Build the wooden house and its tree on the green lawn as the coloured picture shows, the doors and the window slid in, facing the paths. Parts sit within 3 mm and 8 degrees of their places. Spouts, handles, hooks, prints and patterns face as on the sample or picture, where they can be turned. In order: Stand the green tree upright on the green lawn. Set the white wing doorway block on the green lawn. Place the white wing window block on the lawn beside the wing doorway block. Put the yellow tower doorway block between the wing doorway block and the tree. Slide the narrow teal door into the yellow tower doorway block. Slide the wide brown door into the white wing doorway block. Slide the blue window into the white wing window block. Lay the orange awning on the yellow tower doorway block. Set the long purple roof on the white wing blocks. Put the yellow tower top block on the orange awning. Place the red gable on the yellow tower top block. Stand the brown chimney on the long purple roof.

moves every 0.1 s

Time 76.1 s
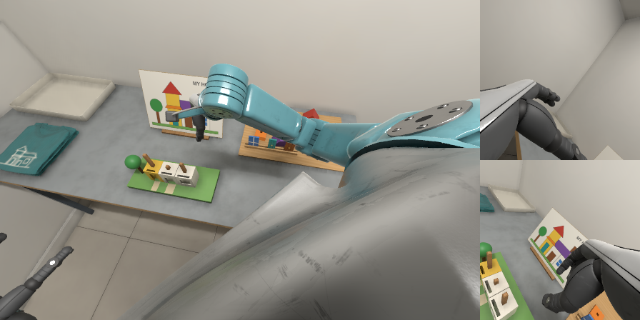C558 R472594336477597494469499595026t515517624i516574625m506543575e548591322 L404591261515501599596525485096t515512623i521394624m504394625e448592146 E462558

R546489520504480486500
R546491520505480486500
R546495520507479487500
R547501519508479488500
R547508519509479489500
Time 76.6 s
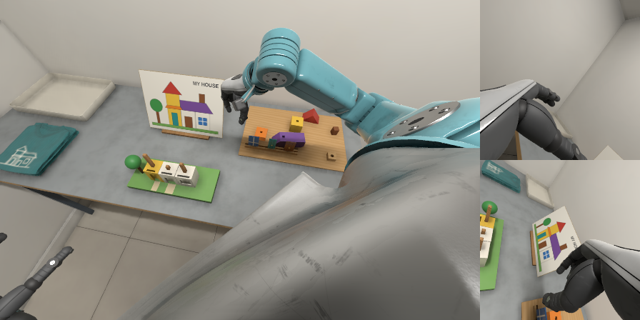C558 R496592346499600500439499579026t515518624i516575625m506544574e576577326 L404591261515501599596525485096t515512623i521394624m504394625e448592146 E462558

R544514517509480490500
R536518514509483491500e551457484
R528520511508486493500e539454488
R524521509508487495500e528466486
R523526508508485495500e521496477
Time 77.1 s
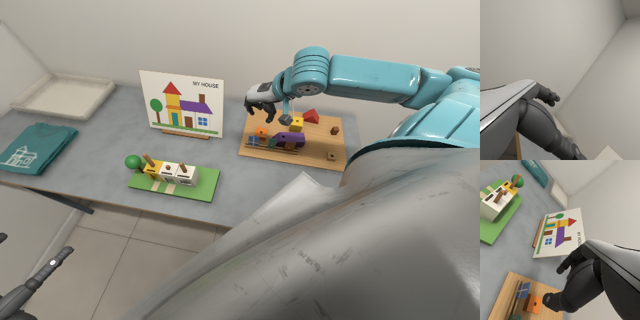C558 R516602354512597520416499554026t515518624i516575625m506543574e601556319 L404591261515501599596525485096t515512623i521394624m504394625e448592146 E462558

R524532508509484494500e517517470
R526538507511483494500e517517467
R527543507513482495500
R525545507512483495500
R520543505509487497500
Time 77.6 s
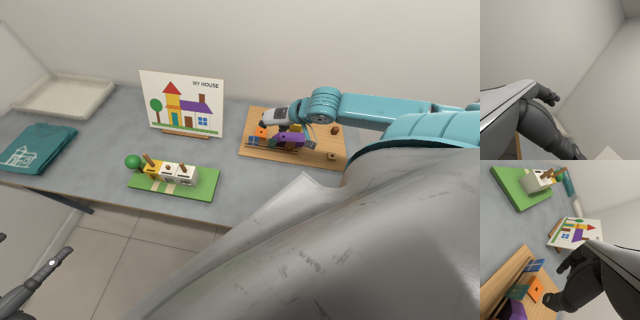C558 R529623359511590543403500526026t515518624i516575625m506543574e609562303 L404591261515501599596525485096t515512623i521394624m504394625e448592146 E462558

R512537503505491498500
R506529501502496499500
R502519501501499500500
R500510500
hold
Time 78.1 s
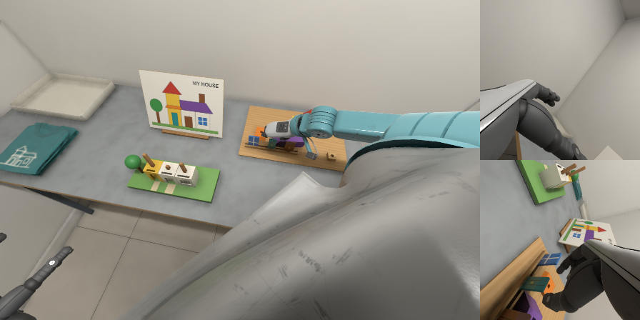C558 R531634359509588546402500520026t515518624i516575625m506543574e609565300 L404591261515501599596525485096t515512623i521394624m504394625e449592146 E462558

hold
R500506502499499500500
R499513504
R500516505
R500513503
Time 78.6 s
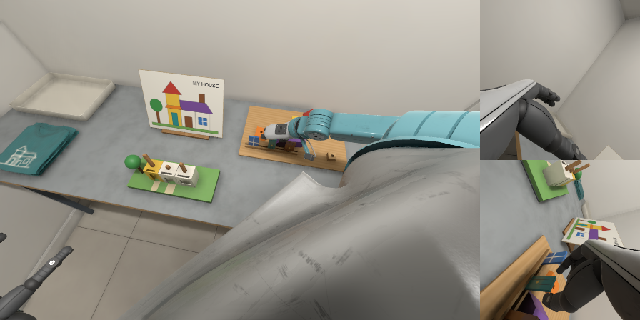C558 R531639361509588546402500519026t515518624i516575625m506543574e607567302 L404591261515501599596525485096t515512623i521394624m504394625e449592146 E462558

R500507501
R500503500
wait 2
Rt500503500i500498500
Rt500505500i500496500
hold
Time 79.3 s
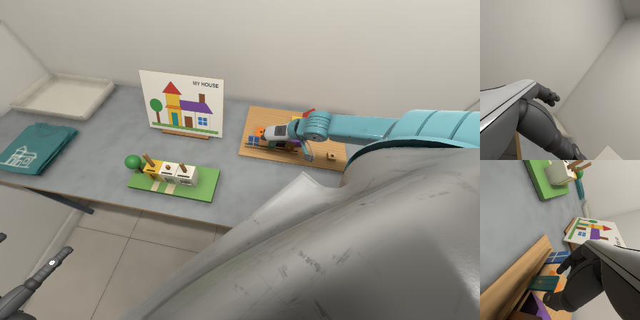C558 R531640361509588546402500519024t515519624i516574625m506543574e607568302 L404591261515501599596525485096t515512623i521394624m504394625e449592146 E462558

Rt500504500i500496500
Rt499504500i499496500
Rt499504500i499496500
Rt500504500i500496500
Rt500501500i500498500
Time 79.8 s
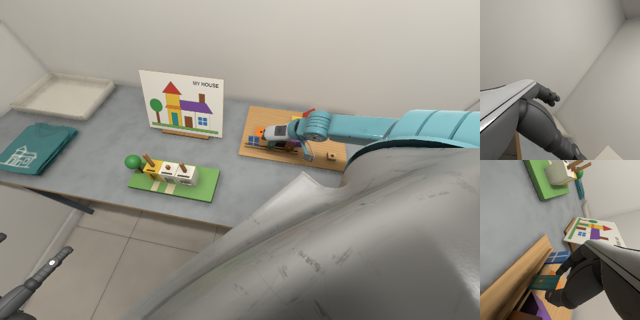C558 R531640361509589546402500519015t515526625i515568625m506543574e607568302 L404591261515501599596525485096t515512623i521394624m504394625e449592146 E462558

Rt501508498i501492498m500500499
Rt501516495i502484495m500500497
Rt502523492i503478492
Rt502522493m500500497
Rt502522493i503478493m500500497
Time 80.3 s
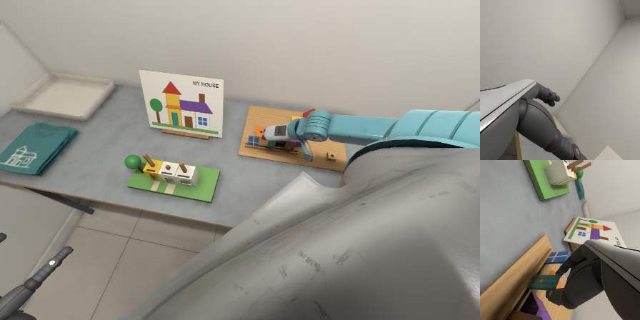C558 R531640361509589546402500519012t515528624i515567625m506543571e607568302 L404591261515501599596525485096t515512623i521394624m504394625e449592146 E462558

Ri504478493m500500497
Rm500500497
R500497500
R499486500m500500497
R495474498
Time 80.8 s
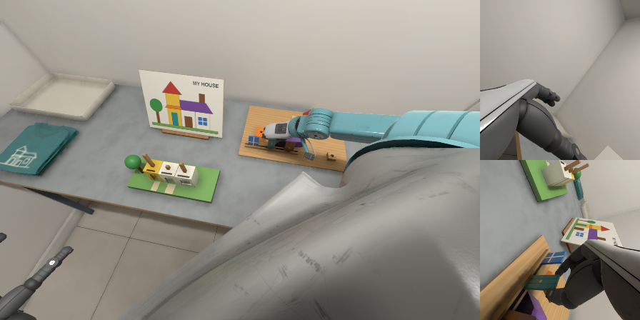C558 R531636361509588546402500519012t515528624i516566625m506544566e607567302 L404591261515501599596525485096t515512623i521394624m504394625e449592146 E462558

R481470492m500500497
R465473486
R456476482
R454477481t503522493m500501498
R453478481
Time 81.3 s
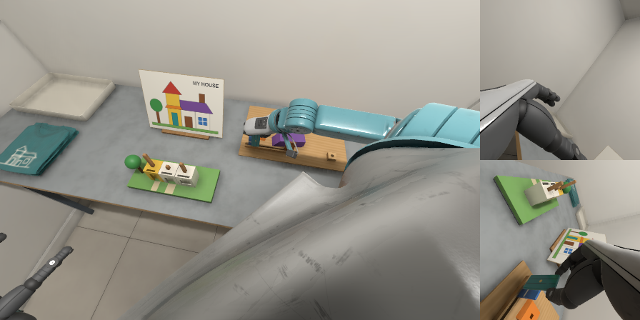C558 R511623353509588546402500519013t515528624i516566625m506544563e601574306 L404591261515501599596525485096t515512623i521394624m504394625e449592146 E462558

R453480480
R452481480
R452482480500499500500
R452483479
R453483479
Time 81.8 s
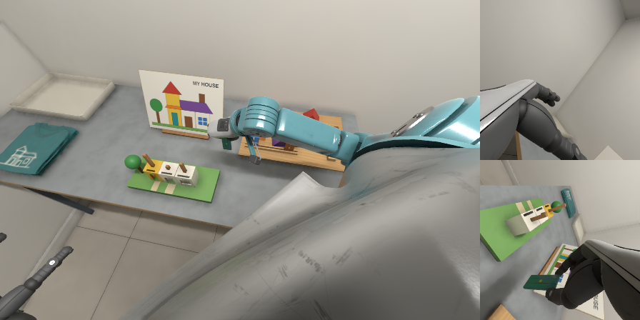C558 R485613342509588546402500519013t515527624i516566625m506545563e575592312 L404591261515501599596525485096t515512623i521394624m504394625e449592146 E462558

R453484479
R452485479
R452485478
R452485478
R451487479
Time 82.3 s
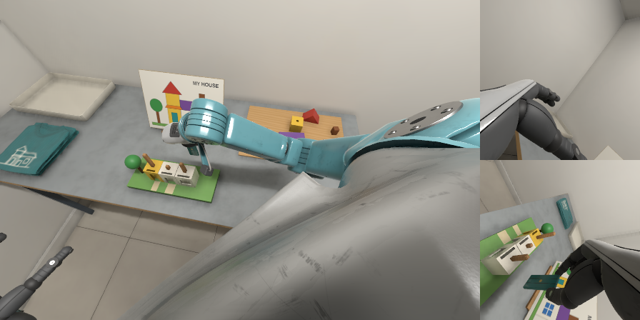C558 R460605331509588546402500519013t515527624i516566625m506545563e543598313 L404591261515501599596525485096t515512623i521394624m504394625e449592146 E462558

R450488480
R450491481e451485502
R449495484e457477510
R450506492e463480505
R453517499
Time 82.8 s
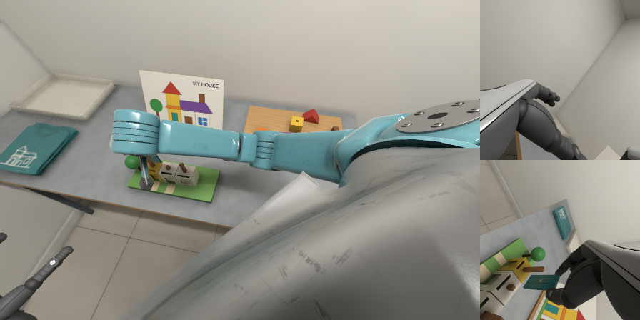C558 R433604323509588546402501519013t515527624i516566625m506545563e517591314 L404591261515501599596525485096t515512623i521394624m504394625e449592146 E462558

R463526504
R474531506
R487530505
R496526503
R501516501
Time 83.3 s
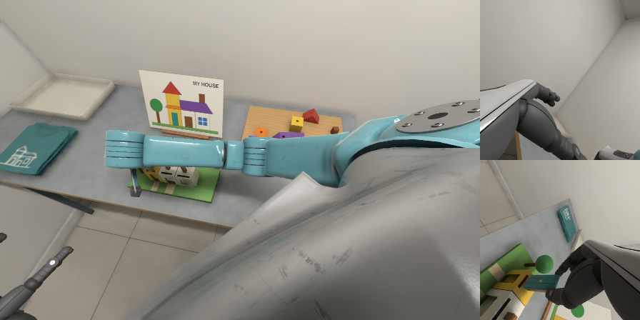C558 R423617325509588546402500519013t515527624i516566625m506545563e511591309 L404591261515501599596525485096t515512623i521394624m504394625e449592146 E462558

hold
hold
hold
R500502500
R500504500501501501500
R500506499502502502500
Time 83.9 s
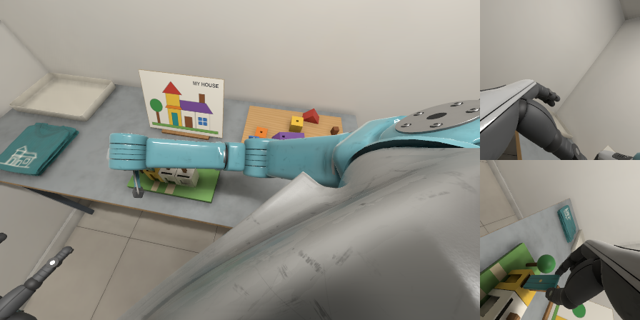C558 R423619325508588546402499519013t515527624i516566625m506545563e513592309 L404591261515501599596525485096t515512623i521394624m504394625e449592146 E462558

R500506499
R500506500
R500506500
R500505501
hold
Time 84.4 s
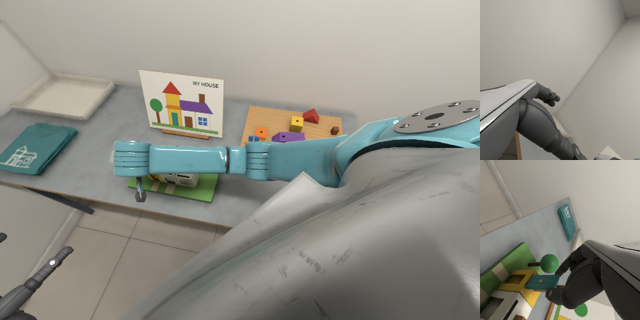C558 R423622325508588547402498520013t515527624i516566625m506545563e513593308 L404591261515501599596525485096t515512623i521394624m504394625e448592146 E462558

hold
Rt504522493
hold
R500504500
R500511500
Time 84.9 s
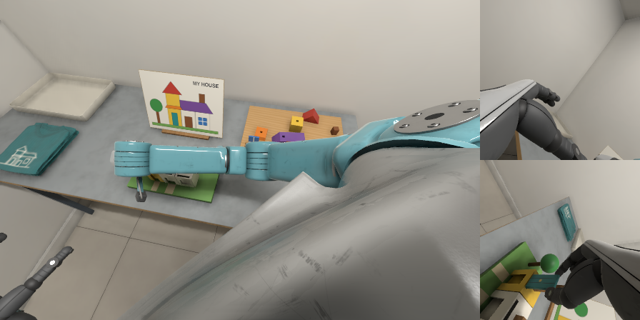C558 R423622325508588547402498520013t517527624i516566625m506545563e513593308 L404591261515501599596525485096t515512623i521394624m504394625e448592146 E462558

R500518499
R500522499
R499521500
R500517500
R500511500
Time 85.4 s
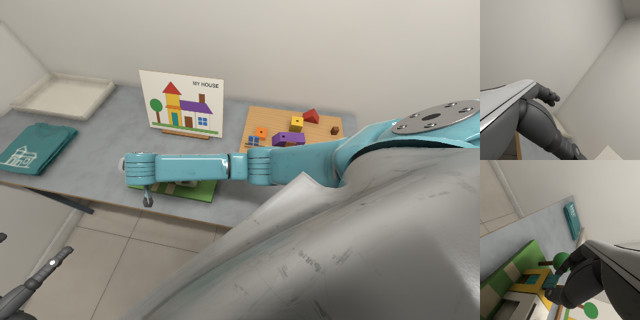C558 R423632325508588547402498520013t517527624i516566625m506545563e515595305 L404591261515501599596525485096t515512623i521394624m504394625e449592146 E462558

R500505500
hold
hold
Rt501513497i501488497
Rt500501500i500499500
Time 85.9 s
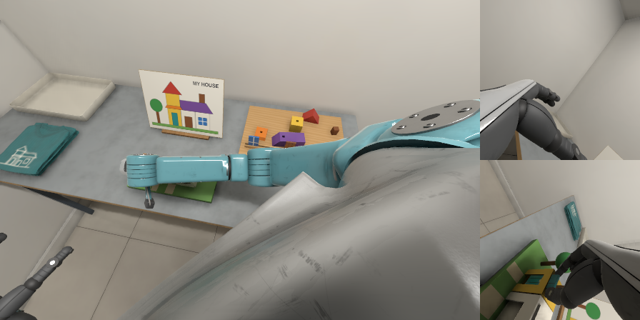C558 R423633325508588547402498520013t516527624i516567625m506545563e515595305 L404591261515501599596525485096t515512623i521394624m504394625e448592146 E462558

Rt500499500i500501500
R500500500t500498500i500501500
Rt501498500i501501500
Rt501497500i501502500
hold
Ri500501500
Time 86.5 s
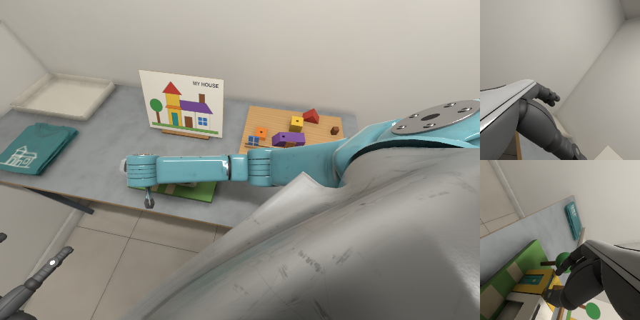C558 R423633325508588547402498520019t516524624i517570625m506545563e515595305 L404591261515501599596525485096t515512623i521394624m504394625e449592146 E462558

Rt501498500
Rt499499500i499500500m500499503
Rt499499500i499501500m500499507
hold
Rm500500505
R500493500t500495500i500505500m500500503
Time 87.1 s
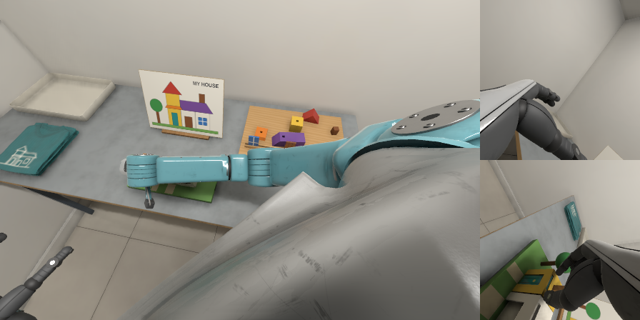C558 R423634325508588547402498520020t516522624i516571625m506543569e515595305 L404591261515501599596525485096t515512623i521394624m504394625e449592146 E462558

R500480500t499492500i499508500m500500503
R501466500m500500503
R503455501i500504500m500500503e495489512
R513455504e502490516
R528463508
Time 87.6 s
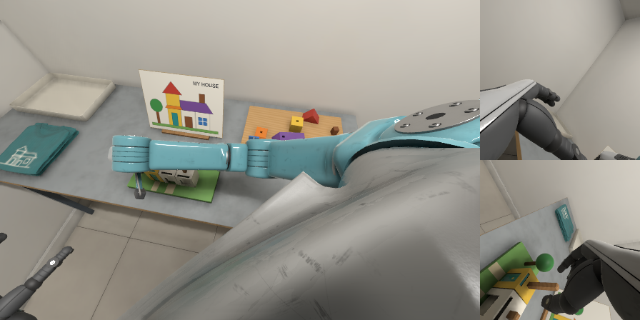C558 R424618325507588547402497520031t515515624i515579625m506543574e514592310 L404591261515501599596525485096t515512623i521394624m504394625e448592146 E462558

R542474511499501500500
R549485513498501500500
R552493513498500500500
R553498514498500499500
R553500514498500499500
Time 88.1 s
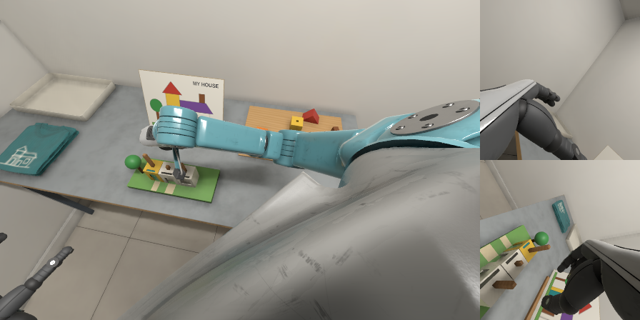C558 R450608332507589545402497520032t515514624i515579625m506543574e535594317 L404591261515500599596525485096t515512623i521394624m504394625e448592146 E462558

R553501515498500500500
R553503515498500500500
R552504515498500499500
R552505515498500499500
R552506516497500500500
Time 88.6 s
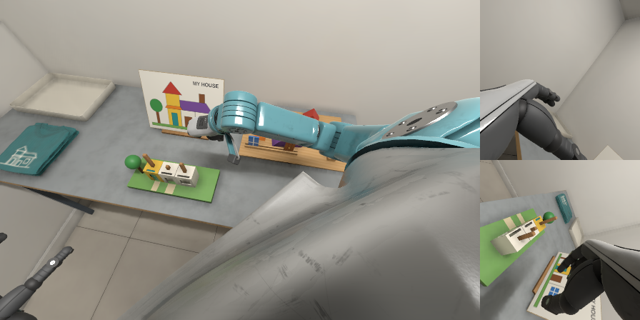C558 R475609339507590542402498520032t515514624i515579625m506543574e566589320 L404591261515501599596525485096t515512623i521394624m504394625e448591146 E462558

R552506516e564464499
R552507516498500500500e562455497
R550507514498500499500
R545505512498500499500
R542504512
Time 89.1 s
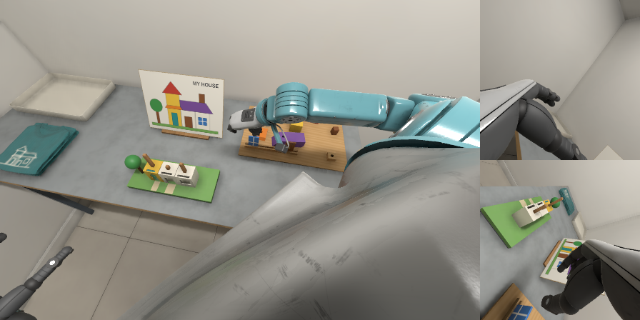C558 R503612347507592539402499520032t515514624i515579625m506543574e597565318 L404591261515500599596525485096t515512623i521394624m504394625e448592146 E462558

R535504511499500500500e521423508
R524503507e500414520
R518503504499499500500e481414525
R519503503e484438513
R521503503498500500500e493464501
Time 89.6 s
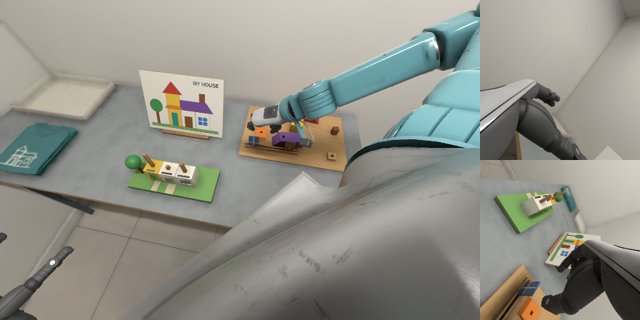C558 R519614351506593537402499518032t515514624i515579625m506543574e598525325 L404591261515501599596525485096t515512623i521394624m504394625e449592146 E462558

R529503507
R541505510498500500500
R548511511
R550518510498500499500
R542526507
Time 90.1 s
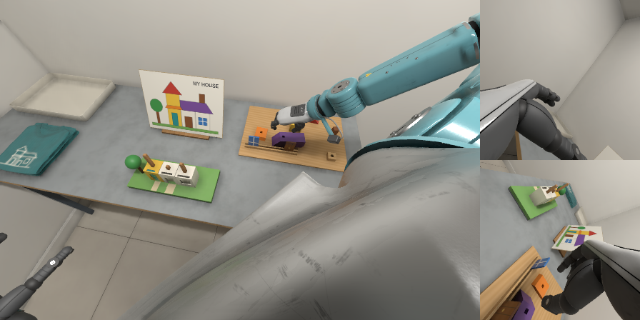C558 R539618355505594535402499518032t515514624i515579625m506543574e604519317 L404591261515500599596525485096t515512623i521394624m504394625e448592146 E462558

R531533505
R518534503
R508529501
R503519499
R501509499
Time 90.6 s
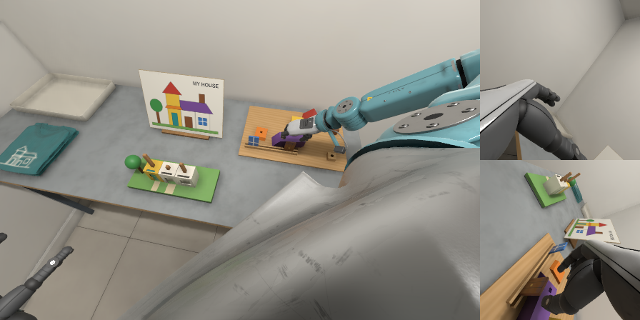C558 R548633357506594534402499518032t515514624i515579625m506543574e607531314 L404591261515501599596525485096t515512623i521394624m504394625e448592146 E462558

hold
hold
hold
R499507502499500500500
R499515503
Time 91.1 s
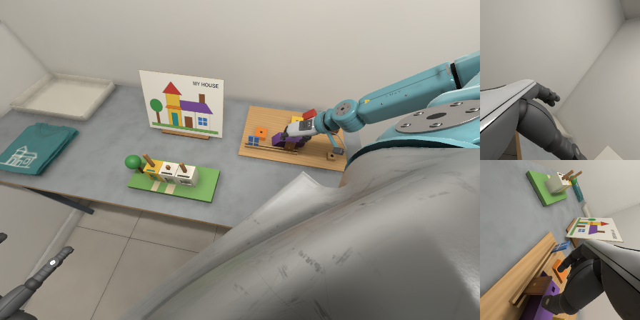C558 R548636357506594533402500518032t515514624i515579625m506543574e607533315 L404591261515501599596525485096t515512623i521394624m504394625e448592146 E462558

R499517503
R500513502
R500508501
hold
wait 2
Rt500506500i500495500
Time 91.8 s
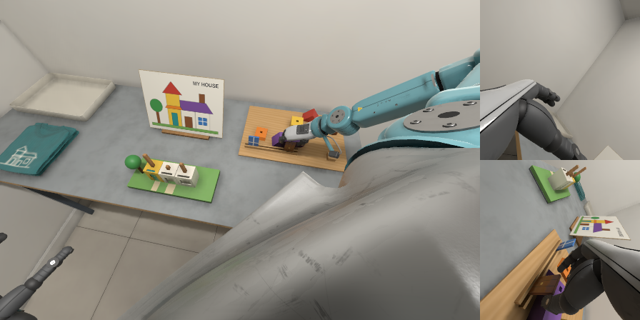C558 R548641358506594533402500518032t515514624i515579625m506543574e606537317 L404591261515501599596525485096t515512623i521394624m504394625e448592146 E462558

hold
Ri500495500
Rt500504500i500495500
Rt500504500i500495500
Ri500495500
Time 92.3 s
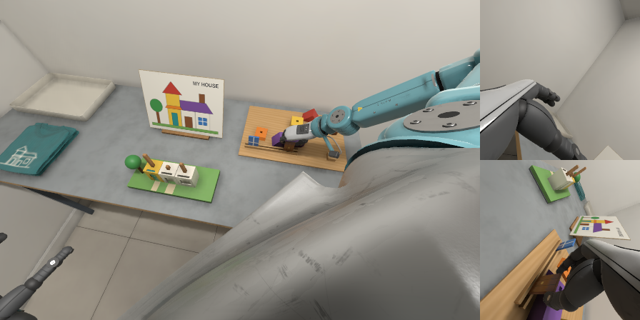C558 R548641358506594533402500518022t515521624i515573626m506543574e606537317 L404591261515501599596525485096t515512623i521394624m504394625e448592146 E462558

Ri500496499
Rt501511498i501488497m500500498
Rt501520495i502480494m500500497
Rt502524493i503478493m500500497
Rt502524493i503478493m500500497
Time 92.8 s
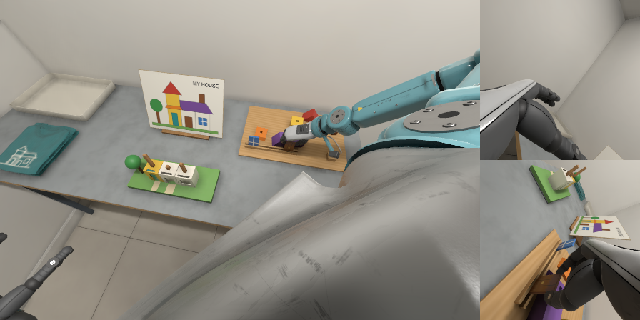C558 R548641358506594533402500518019t515523624i515570625m506543571e606537317 L404591261515501599596525485096t515512623i521394624m504394625e448592146 E462558

Ri503477493m500500497
Rm500500497
Rm500500497
hold
R500493500m500500497
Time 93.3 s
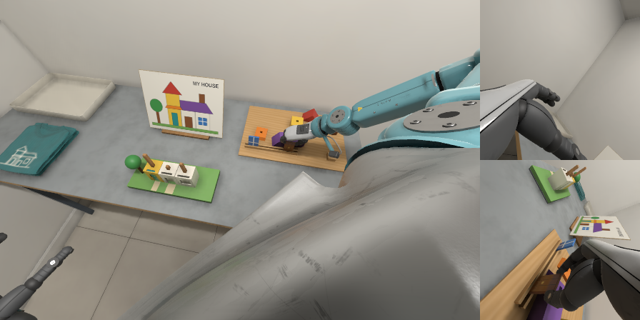C558 R548641358506594533402500518018t515523624i514570625m507543567e606537317 L404591261515501599596525485096t515512623i521394624m504394625e448592146 E462558

R500481500
R501469500m500500497
R500460499
R500455500
R499452500t501523493i504477493m500501499
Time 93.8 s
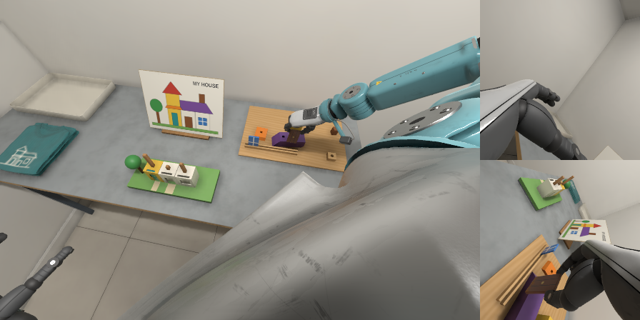C558 R548621358506594533402500518018t515523624i514570625m507543564e607523314 L404591261515501599596525485096t515512623i521394624m504394625e448592146 E462558

R499452501
R499453500
R500456500
R500461500
R500468501
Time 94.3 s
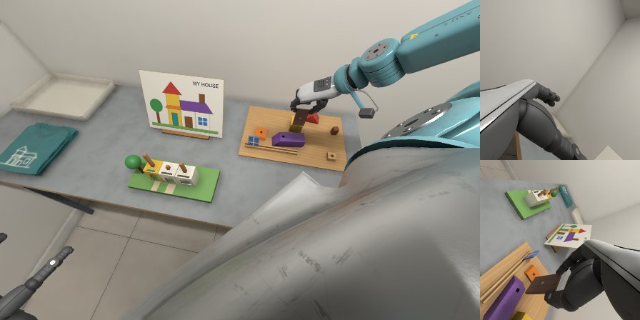C558 R548598358506594533402500518019t515523624i515570625m507544563e604501306 L404591261515500599596525485096t515512623i521394624m504394625e448592146 E462558

R500475501
R500484501
R501493500
hold
hold
hold
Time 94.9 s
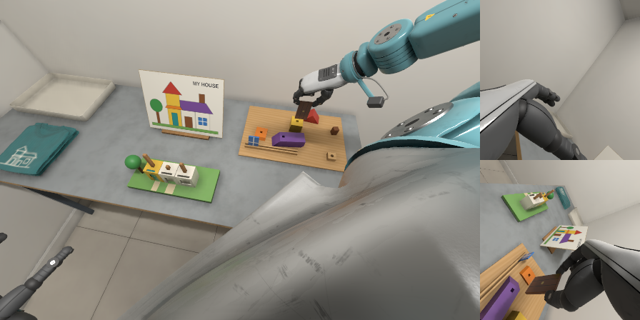C558 R548592358506594533402500518019t515523624i515570625m507544563e602496302 L404591261515501599596525485096t515512623i521394624m504394625e448592146 E462558

hold
R499500501
R497500502
R495500502
R493500503
R492499504
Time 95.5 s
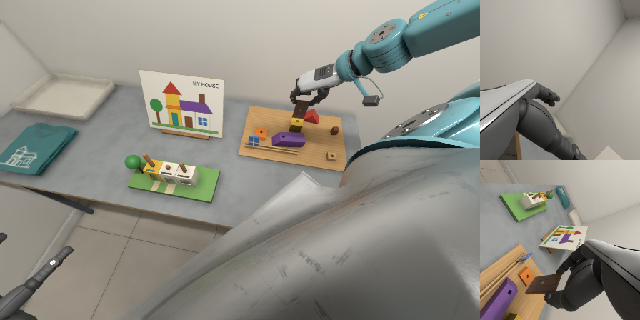C558 R546592359506594533402500518019t515523624i515570625m507544563e601495304 L404591261515501599596525485096t515512623i521394624m504394625e448592146 E462558

R490499505
R488499506499499500500
R486499508
R484498508
R482498508
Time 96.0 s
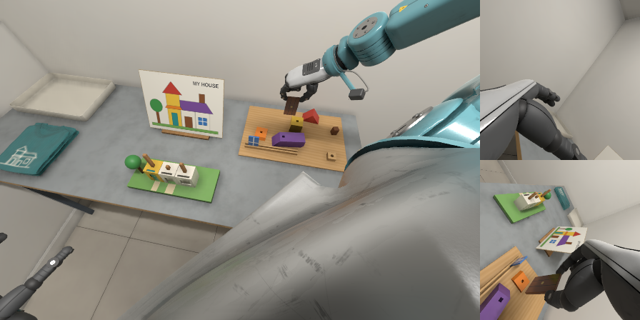C558 R538592363506594532402500517019t515523624i515570625m507544563e596494310 L404591261515501599596525485096t515512623i521394624m504394625e448592146 E462558

R480497509499500501500
R477497510499501501500
R475496511
R473495512499502500500
R473494511499503500500
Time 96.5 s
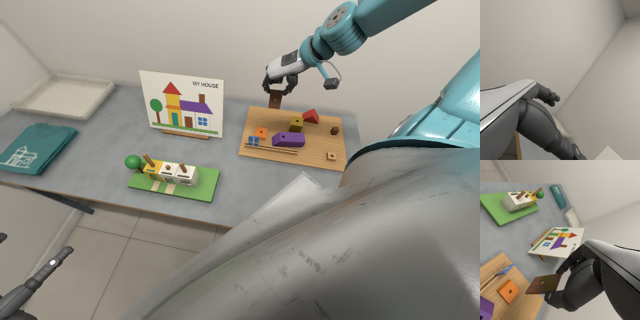C558 R527590368506595531402500519019t515523624i515570625m507544563e585492318 L404591261515501599596525485096t515512623i521394624m504394625e448592146 E462558

R475494510499504501500
R478494509499504501500
R482495508499504501500
R485495508499505501500e486497505
R487495507499505500500e490499504
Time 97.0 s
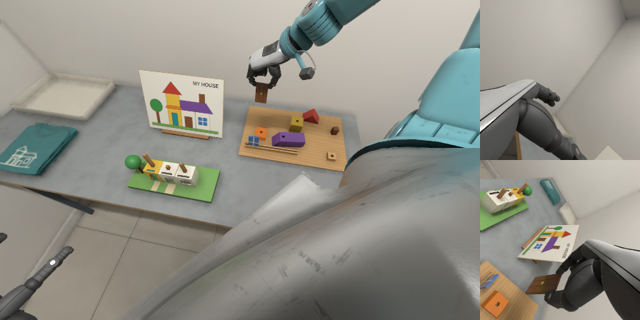C558 R515587373508596528404500528019t515523624i515570625m507544563e574488323 L404591261515501599596525485096t515512623i521394624m504394625e449592146 E462558

R489495506500504500500e494502504
R490496506499505500500e501506504
R491497506499506500500e516518506
R493497505499505501500e531533508
R495497504499505501500e536544509
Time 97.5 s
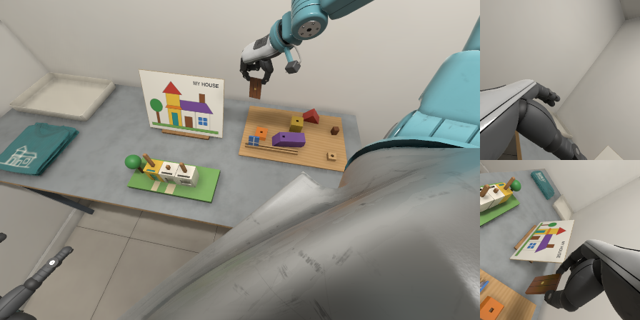C558 R511585376510596526407500536019t515523624i515570625m507544563e579495326 L404591261515501599596525485096t515512623i521394624m504394625e449592146 E462558

R496497504499505501500e531549509
R497497506499507500500e524548508
R499496508499509500500e515539506
R502497509499513501500e504514503
R504498508499513501500e491483500
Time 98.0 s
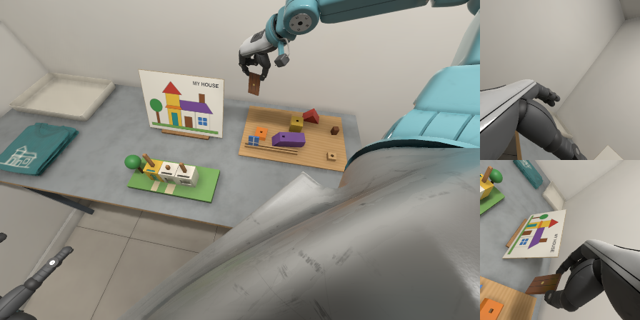C558 R511583379513597521414500552019t515523624i515570625m507544563e589515329 L403591261515501599596525485096t515512623i521394624m504394625e448592146 E462558

R504499505499509501500e481460496
R508499504499509501500e477456493
R513501505499511501500e495484495
R515502504499511501500e518520499
R517504503499510500500e529541500
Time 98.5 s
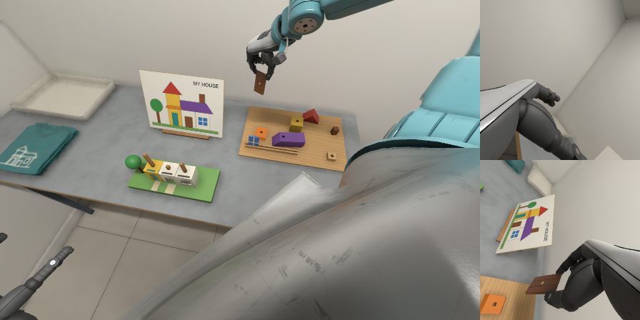C558 R516584381515598517425500567019t515523624i515570625m507544563e586506328 L404591261515501599596525485096t515512623i521394624m504394625e448592146 E462558

R519504501499510500500e529545497
R521505500499511501500e525544494
R520505499500509501500e522545492
R518506498500507500500e518544492
R517505497499507500500
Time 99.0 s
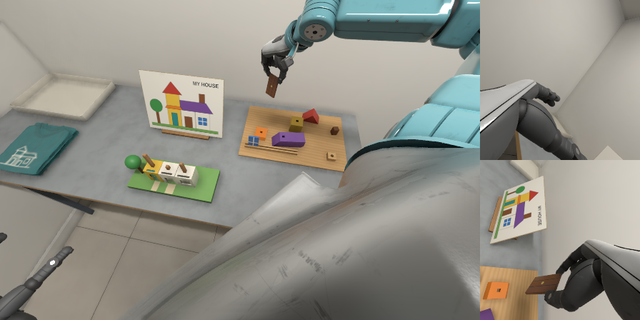C558 R526586381516598513436500577019t515523624i515570625m507544563e599530324 L403591261515501599596525485096t515512623i521394624m504394625e448592146 E462558

R517505496499506500500
R517505496500506501500e510538487
R519506495500506501500e507534486
R520506494499506500500e508529484
R519505494499505500500e507525484
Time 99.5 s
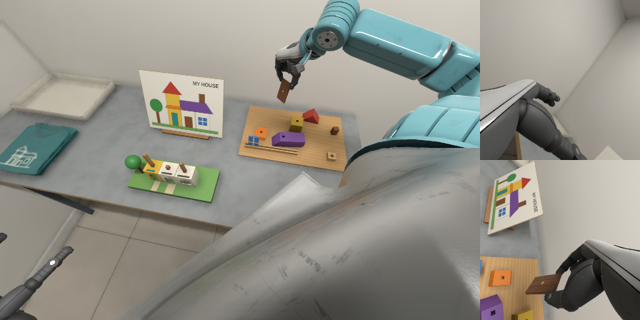C558 R535589378516598510446500584019t515523624i515570625m507544563e604549317 L404591261515501599596525485096t515512623i521394624m504394625e448592146 E462558

R518505494500505500500e506522484
R517505493500505500500e505521484
R516505493500504500500e505517484
R514504493499503501500e504513486
R512503494499503500500e504510488
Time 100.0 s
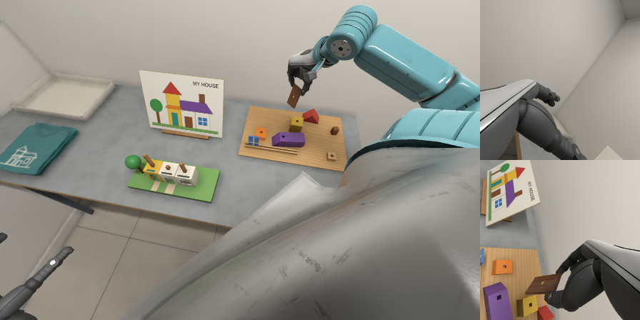C558 R545592374515599508453500588019t515523624i515570625m507544563e607560308 L404591261515501599596525485096t515512623i521394624m504394625e448591146 E462558

R510503495e503509490
R507502497500502500500e502506493
R504501498e502503495
R502500499
hold
